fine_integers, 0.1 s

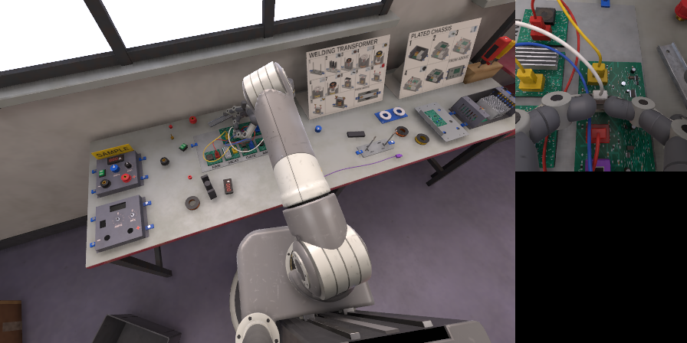R 690 156 46, -9 74 -67, 99 15 3, 7, tips 0 -17 159, 30 94 177, 0 13 161, -30 94 177. Base. Camera 6 148 852, 49 -7 -87, -13 -99 0
69035,15611,4604,-15698,-18502,-7386,693,0,-1713,15883,3034,9402,17684,0,1310,16097,-3034,9402,17685,0,0,0

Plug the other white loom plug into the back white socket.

68946,15632,4490,-15701,-18506,-7387,0,0,-704,15259,3034,9392,17691,0,-278,15189,-3034,9392,17693,1,1,-2
